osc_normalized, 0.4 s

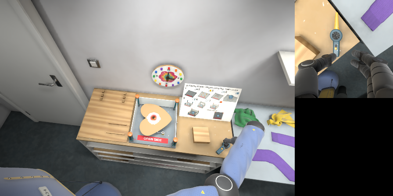R 905 -704 116, 0 2 -100, -34 -94 -1, 44, tips 0 -34 176, 15 33 178, -15 33 178. Base. Camera 335 -393 1312, 44 28 -85, 53 -85 0

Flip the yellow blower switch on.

[0.005, -0.010, -0.001, 0.002, -0.001, 0.005, 0.42, 0.000, 0.000, 0.000, 0.000, 0.000, 0.000, 0.000, 0.000, 0.000, 0.000, 0.000, 0.000]
